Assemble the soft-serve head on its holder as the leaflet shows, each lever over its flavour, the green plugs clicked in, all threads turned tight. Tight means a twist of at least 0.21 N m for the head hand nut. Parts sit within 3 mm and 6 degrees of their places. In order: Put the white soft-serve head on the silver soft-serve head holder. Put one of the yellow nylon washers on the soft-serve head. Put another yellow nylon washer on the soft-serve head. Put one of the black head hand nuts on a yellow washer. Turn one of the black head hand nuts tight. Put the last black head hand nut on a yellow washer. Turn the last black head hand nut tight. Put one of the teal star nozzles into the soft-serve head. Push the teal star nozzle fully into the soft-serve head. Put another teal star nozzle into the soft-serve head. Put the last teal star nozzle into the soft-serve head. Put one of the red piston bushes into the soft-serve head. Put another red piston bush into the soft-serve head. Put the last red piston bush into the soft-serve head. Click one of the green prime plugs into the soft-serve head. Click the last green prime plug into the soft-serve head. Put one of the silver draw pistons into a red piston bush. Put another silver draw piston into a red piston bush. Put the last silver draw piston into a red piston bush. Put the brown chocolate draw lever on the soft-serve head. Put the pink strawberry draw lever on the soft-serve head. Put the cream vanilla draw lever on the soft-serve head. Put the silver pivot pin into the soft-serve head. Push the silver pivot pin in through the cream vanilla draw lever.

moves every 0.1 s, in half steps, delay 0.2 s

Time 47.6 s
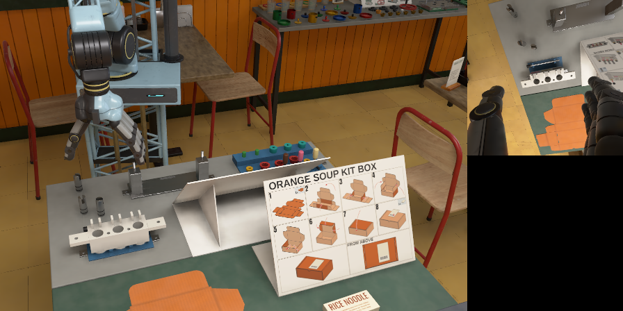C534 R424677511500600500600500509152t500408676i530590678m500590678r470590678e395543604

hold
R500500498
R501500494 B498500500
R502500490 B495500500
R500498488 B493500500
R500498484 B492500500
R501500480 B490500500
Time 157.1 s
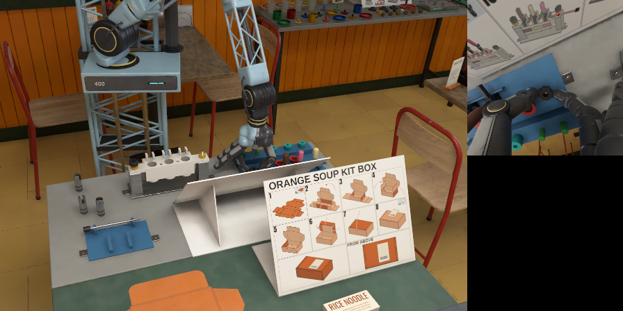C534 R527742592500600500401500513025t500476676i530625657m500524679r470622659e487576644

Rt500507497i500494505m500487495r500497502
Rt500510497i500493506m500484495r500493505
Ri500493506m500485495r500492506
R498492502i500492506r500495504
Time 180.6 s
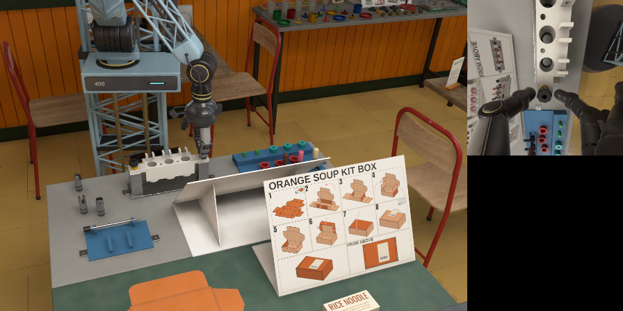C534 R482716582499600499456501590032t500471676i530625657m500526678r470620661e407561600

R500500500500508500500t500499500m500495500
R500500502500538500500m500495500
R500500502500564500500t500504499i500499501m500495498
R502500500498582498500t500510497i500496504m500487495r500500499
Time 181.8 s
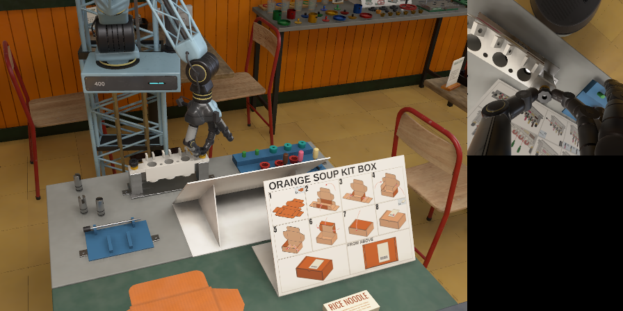C534 R483717582499600499576502565022t500476675i530610668m500521678r470609670e422553614

R497498495498604500500i500492505r500495503
R497498495498604500500t500511496i500491504r500495503
R495498495498604498500
R495498495500604498500
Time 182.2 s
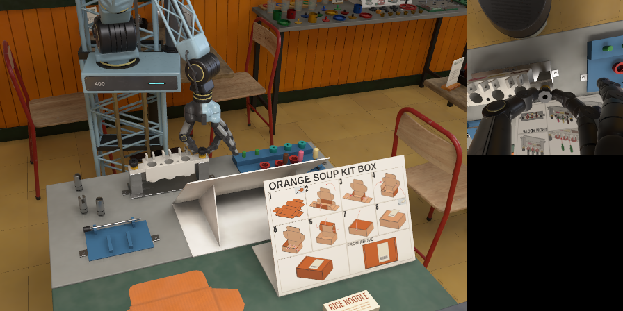C534 R483717582499600498600501493022t500477675i530601674m500522678r470605672e430551621

R495498495500604500500i500498501m500474489r500498501
R492500497500604500500
R492498497498604500500
R492498499498604500500m500475490r500498501
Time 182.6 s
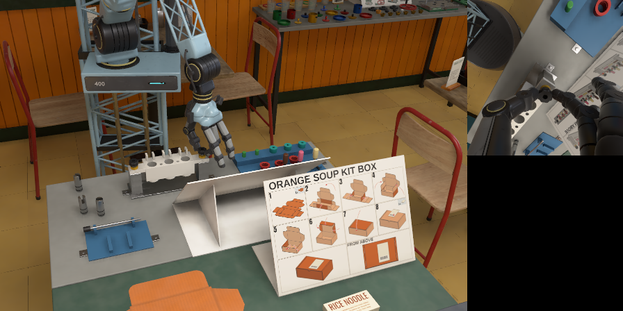C534 R483717582499600499566500425022t500476675i530595676m500522678r470602674e436550627

R492500499500604500500
R492500501500602500500
R492500501500602500500
R491500503500600500500
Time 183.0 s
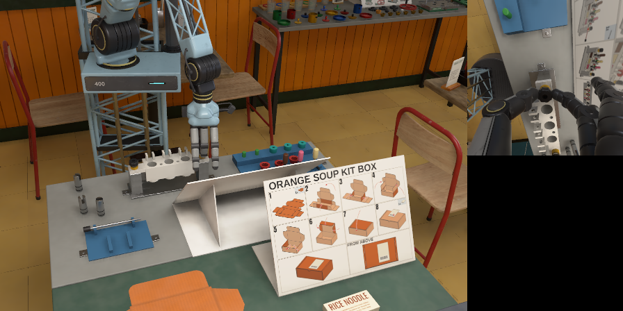C534 R483717582500600499495499400022t500476675i530594676m500521678r470600674e443550632

R491500503500592500500
R493500503500576500500
R493500505500552500500
R495500505500530502500
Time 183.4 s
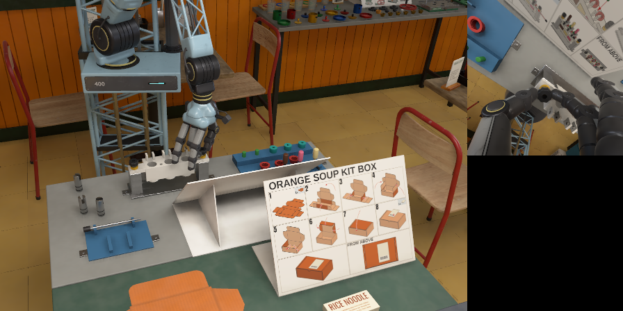C534 R483717581500600499431499427022t500475675i530594676m500520678r470600674e449551637

R495500505500512502500
hold
hold
R498500500500500500500
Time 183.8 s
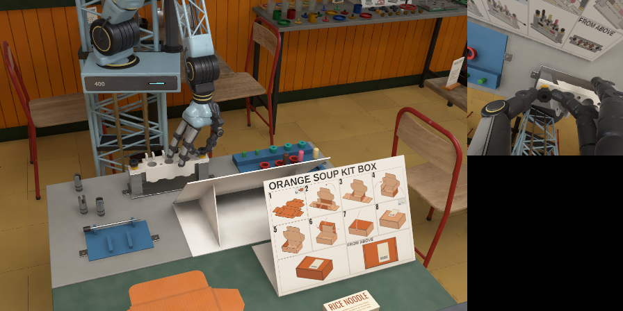C534 R483717581499600498418498442022t500475675i530594676m500520678r470600674e451551639

hold
hold
hold
R500500500
hold
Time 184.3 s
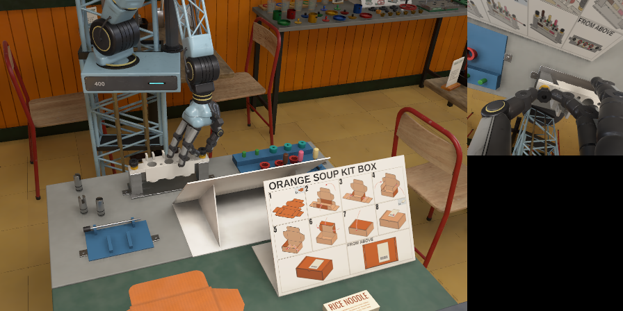C534 R483717581499600498418498442022t500475675i530594676m500520678r470600675e451551639

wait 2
Rt500510497m500483493r500499500
R497500504t500503499m500494498
R495500505t500499500m500501500r500501500
R495500505502488500500r500501500
R495500503502472502500t500499500
R498500502500448502500t500499500m500501500
R500498502500426500500t500498500m500503500
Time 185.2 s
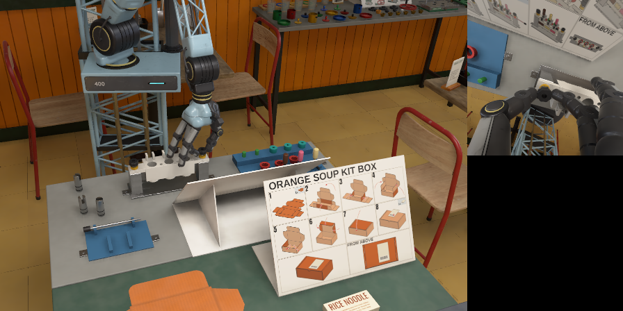C534 R483717582499600499422498437026t500473675i530594676m500522678r470600674e450551638

R498498500500410500500t500495500i500510495m500507500r500508495
R500500498502402502500i500517491m500507499r500513492
R500500500502398502500t500497500i500517491m500505500r500514491
R500500500502398500500t500499500i500516489m500501500r500513491
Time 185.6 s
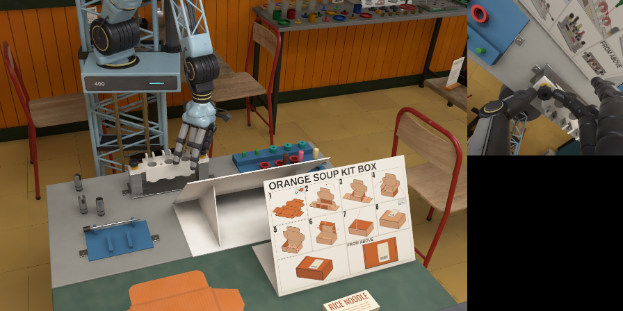C534 R482716582499600498469498405033t500470676i530599674m500527678r470604672e444550633

R498498500502398500500t500501500i500514489r500510492
R498500500502398502500i500511491r500508493
R500500500500398502500r500506494
R500500500502398500500i500504497
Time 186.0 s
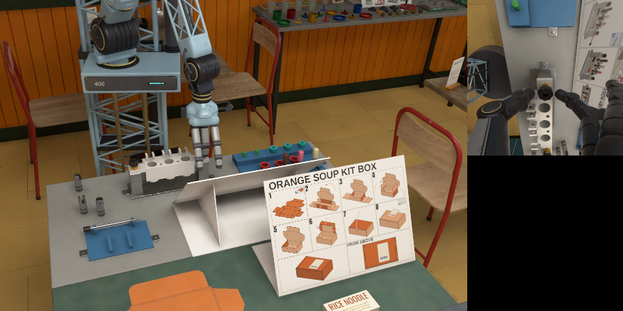C534 R482716582499600498545499411038t500468676i530619661m500529678r470619662e437550627

R498500500502398500500
R498500500502398502500r500502499
R500500500502398502500
R500500500502400500500
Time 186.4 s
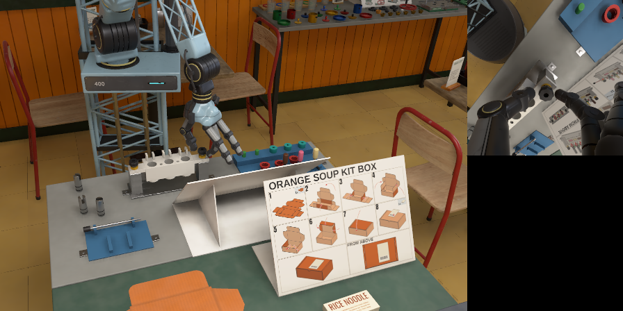C534 R482717582499600498595500468037t500469676i530625657m500529678r470624657e430551621

R498500500502400500500
R500500500500398502500
R500500500500398502500
R500500500502398500500
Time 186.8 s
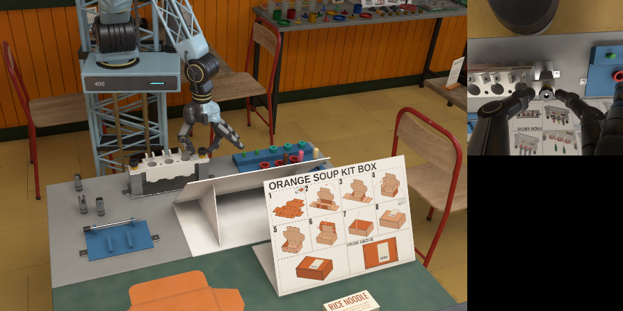C534 R482716582499600498590502543037t500469676i530625657m500529678r470625657e423552615

R498500500502398500500
R498500500502398502500
R500500502502400502500
R500500500502404502500t500501500m500499500
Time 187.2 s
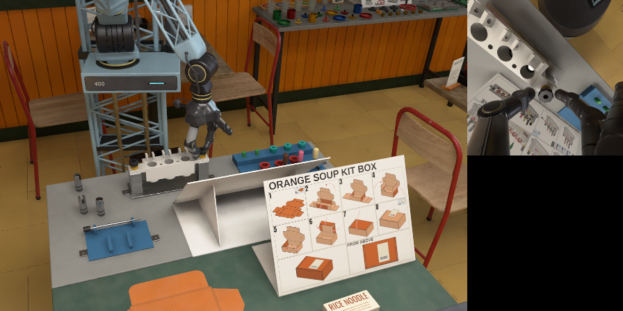C534 R482716582499600498534502594037t500469676i530625657m500529678r470625657e415556608

R500500500502410500500t500504500m500495500
R500500500502416500500
R500502500500438500500t500504500m500495500
R500500500500464500500t500504500m500495500
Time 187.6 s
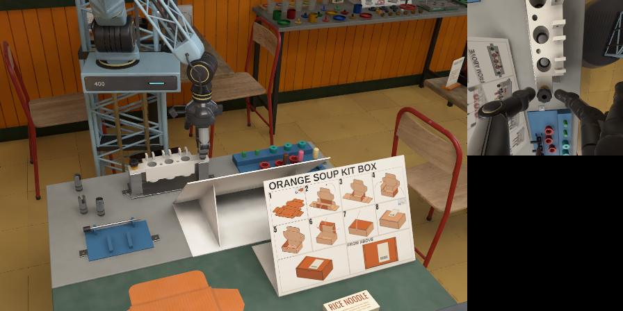C534 R482716582499600499465501594033t500471676i530625657m500527678r470625657e407560600

R502500502500492500500t500504500m500495500
R500500500500518500500t500499500m500495500
R500500502500548500500t500502500m500497499
R500500500498572498500t500508498i500495504m500489496r500497502
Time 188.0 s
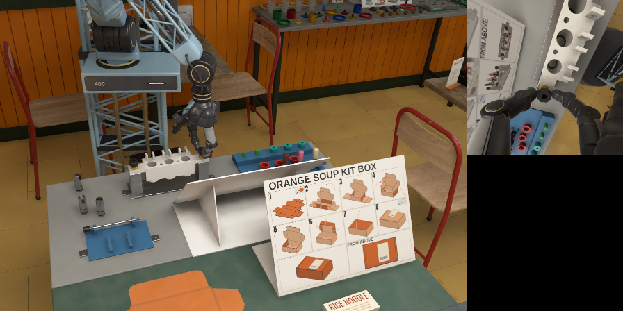C534 R482716582499600498446501584025t500474676i530625657m500522678r470625657e407561599

R500500500498588498500t500514495i500493506m500481492r500493506
R500500500498596498500t500516494i500493506m500477490r500490508
R500500498500600500500i500492506m500477490r500492506
R500498500500600500500i500492506r500494504
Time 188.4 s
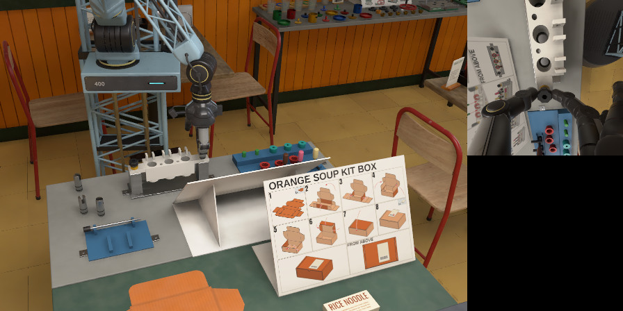C534 R482717582499600498499502600023t500475675i530620661m500521678r470618663e414557606

R498498498498602498500i500492506r500498501
R498498498498602498500t500514495i500492505
R498498498498602500500i500492505r500503498
R498498498498602500500i500492505
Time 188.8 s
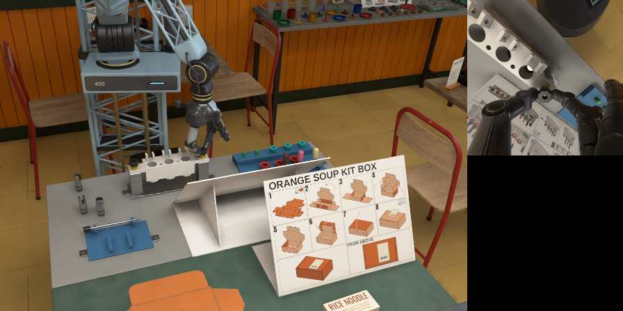C534 R483717582499600499568501573022t500476675i530611668m500521678r470605672e421553613

R498498498498604500500i500492505
R497498495498604500500i500493504r500503498
R497498495500602500500
R496498497500602498500
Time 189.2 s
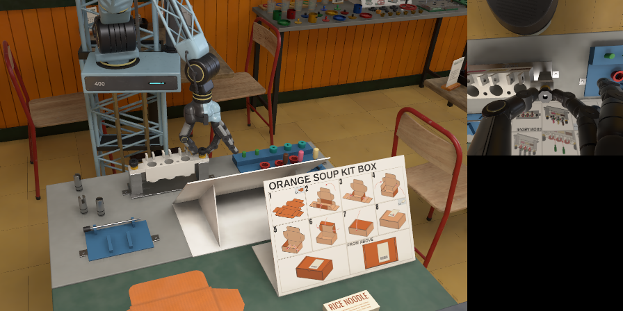C534 R483717582499600498600501504022t500476675i530601674m500522678r470605672e429551620

R494498497498602500500
R494498497498602500500
R494498497498604500500i500498500m500475490
R492498497500604500500
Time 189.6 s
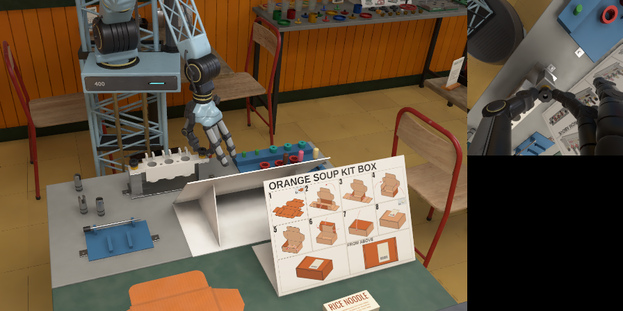C534 R483717582499600498575500434022t500476675i530598675m500522678r470605672e436550626

R492500499500602500500i500498501
R492500499500602500500
R492498499498602500500
R492500501498602500500
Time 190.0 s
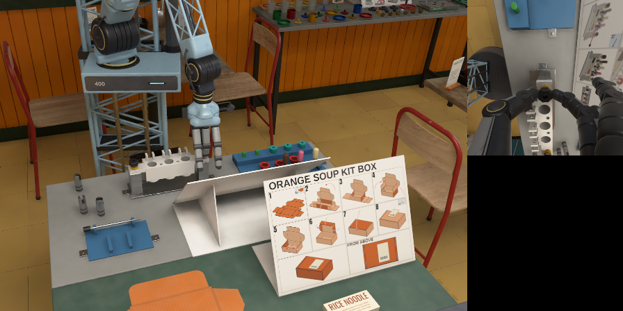C534 R483717582499600499507499400022t500476675i530596676m500521678r470605672e443550631

R491500503500596500500
R491500503500588500500
R493500503500566500500
R493500503500542500500
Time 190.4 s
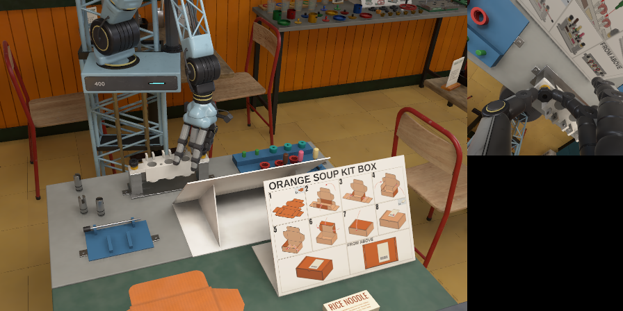C534 R483717581499600499438498422022t500475675i530596676m500520678r470605672e449551637

R493500503500520500500
hold
hold
R498500500500500500500
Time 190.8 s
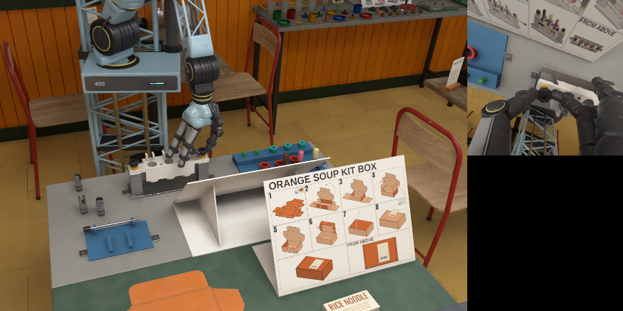C534 R483717581500600498418499442022t500475675i530596676m500520678r470605672e451551639

hold
hold
hold
R500500500500500500500
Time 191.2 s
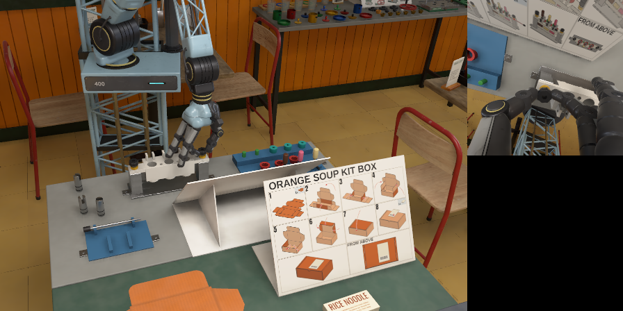C534 R483717581500600498418499443022t500475675i530596676m500520678r470605672e451551638

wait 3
Rt500512497i500499500m500481493
R498500502t500505499m500493498r500501499
R495498505502498502500t500499500i500501500m500501500r500501500
R495500505502488502500i500501500
R495500503500474502500r500502499
R498500502500450500500t500499500m500500499
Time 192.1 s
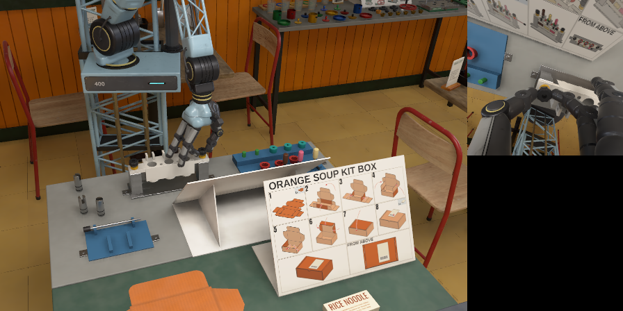C534 R483717582499600499420498440025t500473676i530596676m500522678r470604673e450551638

R500500500500428500500t500498500i500502499m500503500r500501500
R500498500502412502500t500494500i500509495m500507500r500506496
R500498500502402502500t500494500i500516491m500508500r500509494
R500500500502398500500t500496500i500520487m500505500r500514489
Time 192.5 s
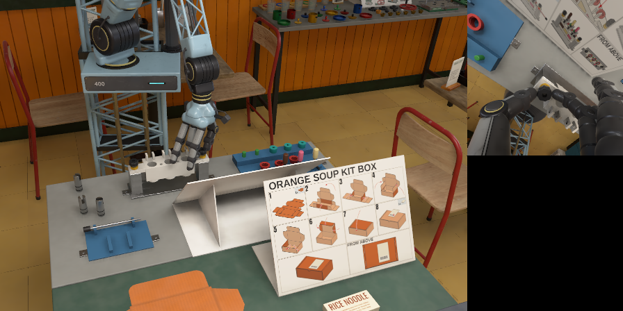C534 R482717582499600498459498409031t500471676i530598675m500525678r470606672e446550635

R498500500500398500500t500499500i500515489m500501500r500510492
R498500500500398502500t500502500i500512490r500508493
R500500500502398502500t500502500i500508493r500507494
R500500500502398502500i500506495
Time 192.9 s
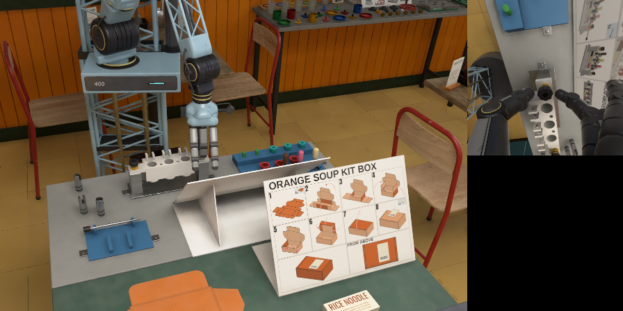C534 R482717582499600498534498406039t500467676i530618662m500529678r470619662e439550629

R498500500502398500500r500504497
R498498502502398500500i500502499
R498500500502400502500
R500500500502398502500
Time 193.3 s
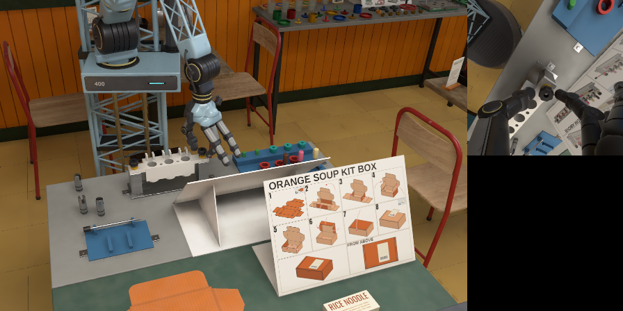C534 R482717582499600498590500457037t500469676i530625657m500529678r470625657e432550623

R500500500502398500500
R498500498502398500500
R498500500502400502500
R500500500500400502500
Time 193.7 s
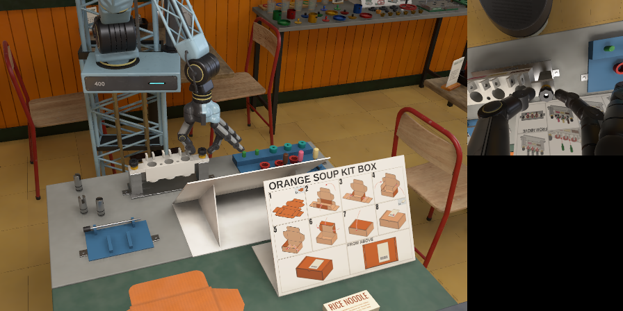C534 R482717582499600499595501532037t500469676i530625657m500529678r470625657e425552616

R500500500500398500500
R500500500502398500500
R500500500502398502500
R500500500502400502500
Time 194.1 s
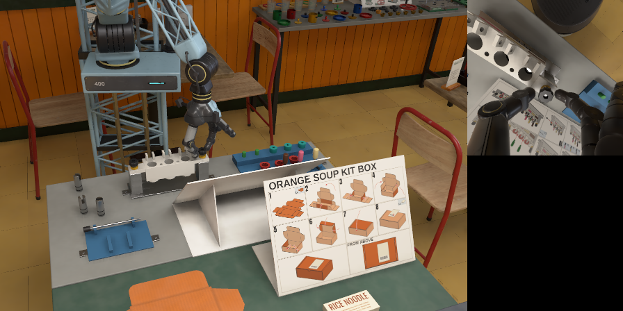C534 R482717582499600498545502589037t500469676i530625657m500529678r470625657e417555610

R500500500502402502500t500501500
R500500500502408500500t500504500m500496500
R500502500502416500500t500505500
R500500500500436500500t500505500m500495500
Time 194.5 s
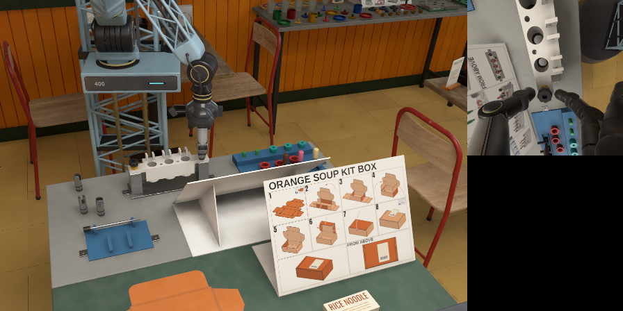C534 R482717582499600499473501596035t500470676i530625657m500528678r470625657e410559602

R500500500500460500500t500500501m500495500
R500500502500490500500t500499500m500496500
R500500502500516500500m500496500
R500500502500546500500m500495500
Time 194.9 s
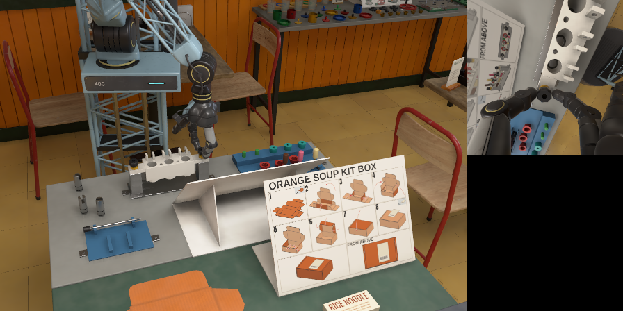C534 R482717582499600498444501583027t500472676i530625657m500522678r470625657e406562599

R500500500500570498500t500505498m500494498
R500500498498586498500t500512497i500496503m500487495r500496503
R500500498498594500500t500517495i500492507m500479491r500492507
R502500500498600500500i500492506m500477490r500492506
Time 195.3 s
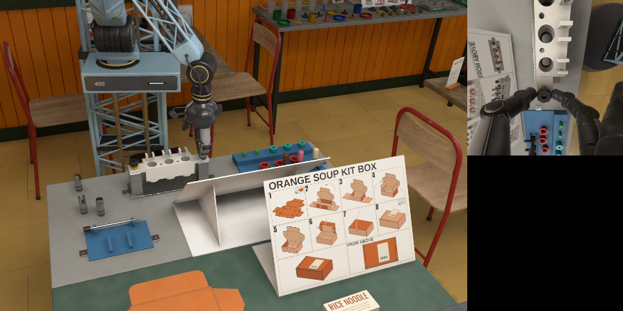C534 R482717582499600499488501599024t500474675i530624658m500521678r470624658e411558603

R502498498498602498500t500514495i500492506m500476490r500492506
R500498498498602498500i500492506r500492506
R501500496498602498500i500492505m500477490r500492505
R501498496498604500500i500492505r500492505
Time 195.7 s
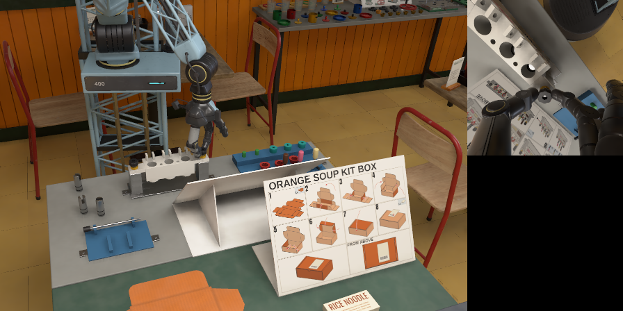C534 R482717582499600499559502581022t500476675i530614666m500521678r470614666e419554611

R501498496498604500500i500492505r500492505
R499498496498602498500i500492505r500492505
R497498493498604498500i500492505r500492505
R497498493498604500500
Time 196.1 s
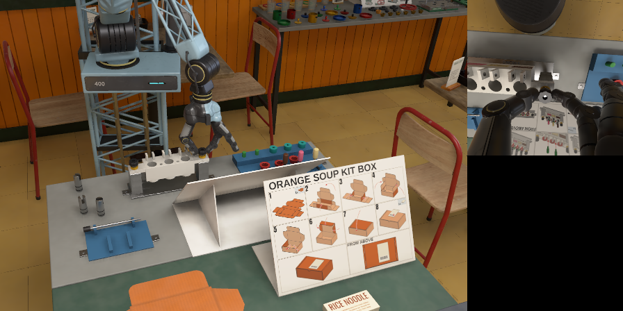C534 R483717583499600499599501516023t500476675i530604672m500522678r470604672e427552618

R497498493498604500500
R495498495498602500500
R495498495500604498500t500512496i500500499r500500499
R493498495500604500500
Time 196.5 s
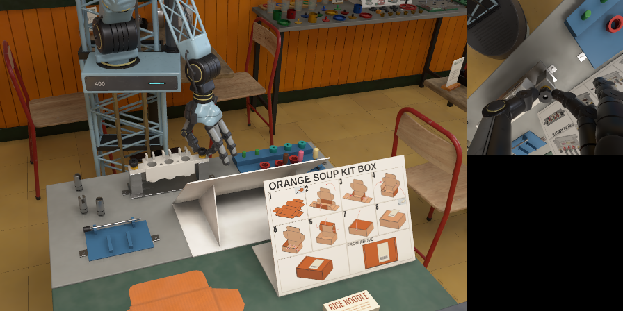C534 R483717583499600498582500443023t500476675i530598675m500522678r470599675e434550624

R491498495498604500500r500499500
R490500496498604500500i500497501m500475490r500496501
R490500498500604500500
R490500498500602500500
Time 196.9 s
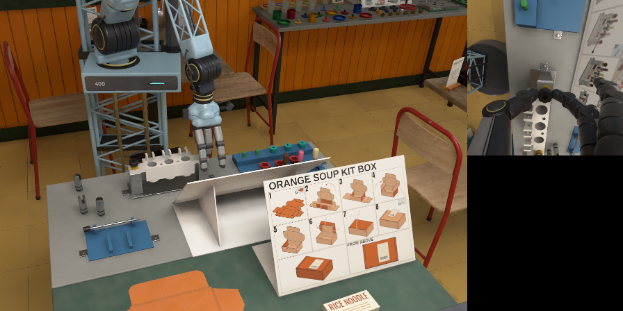C534 R484717582500600498518498402023t500476675i530598675m500522678r470597675e441550630

R490500500500602500500
R490500502498598500500
R490500502500590500500
R491500505500568500500
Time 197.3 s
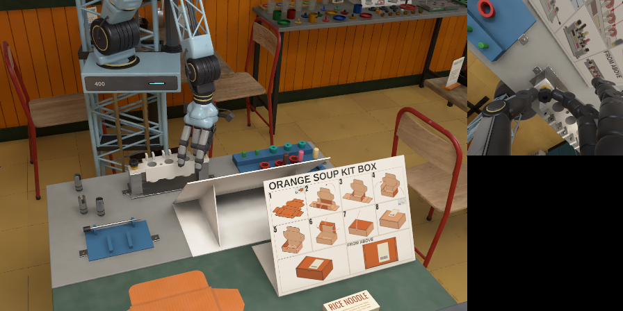C534 R484717581500600498446498416023t500475675i530595676m500521678r470594676e447550635

R491500505500544502500
R493500505500524502500
R493500507
hold
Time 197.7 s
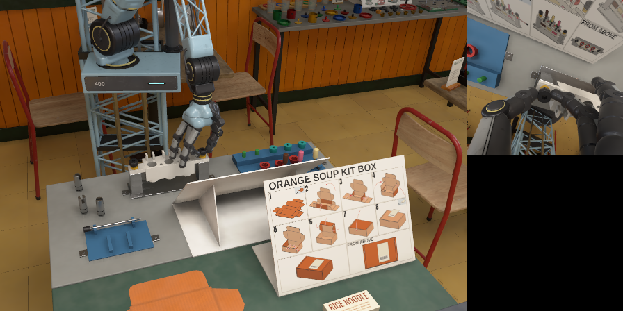C534 R483717581499600498419498442023t500475676i530595676m500521678r470594676e451551638

hold
R500498502500500500500
hold
hold
hold
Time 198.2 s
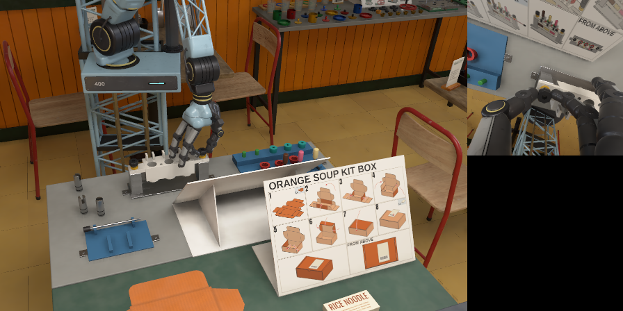C534 R483717581500600498418499443022t500475675i530595676m500521678r470594676e451551638

R500500500500500500500
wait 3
R495500505t500512496m500479491
R493500507502498502500t500505499m500491497
R493500507502486502500t500499500m500500501
R493500507502472502500m500501500
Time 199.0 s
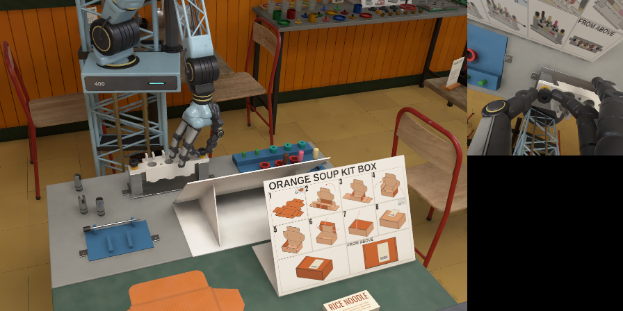C534 R483717581500600498418499443023t500475675i530595676m500521678r470594676e451551638

R493500507502448502500
R498500502500426502500t500500499m500500499
R500500500500410500500t500498499i500504498m500502499r500504498
R500498500502400500500t500495500i500510495m500506500r500510495
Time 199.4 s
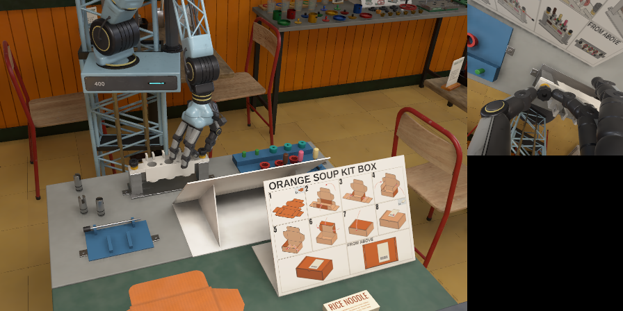C534 R482717582499600498438498422027t500473676i530595676m500523678r470594676e448550636

R498498500502398502500i500519489m500507500r500516492
R500500500502398502500i500520488m500505500r500521488
R500500500502398502500t500499500i500517488m500502500
R498500500502398500500i500511492r500513490
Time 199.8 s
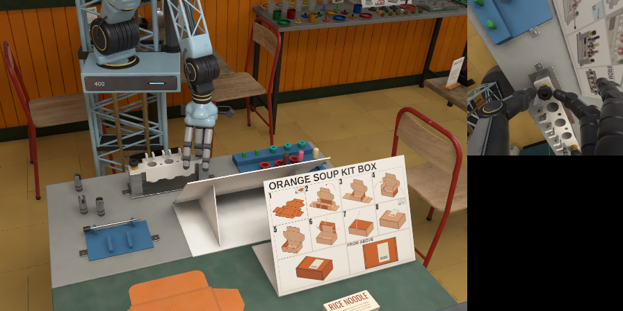C534 R482717582499600498508498400036t500469675i530609669m500529678r470606670e441550630

R498500500502398500500i500506495r500508493
R500500500500398500500i500504497
R500500500500398500500r500503497
R500500500502398502500
